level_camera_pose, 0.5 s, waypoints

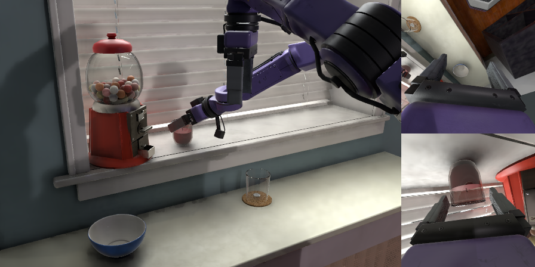R -61 377 1217, -70 53 48, -57 0 -82, 94. L 80 171 768, 0 100 0, -29 0 -96, 94. Camera 1273, 0 32 95, 100 0 0
R485594554430553548443500418094 L520543442500600500471500404094

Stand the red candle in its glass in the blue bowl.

R485594554430553548443500418064
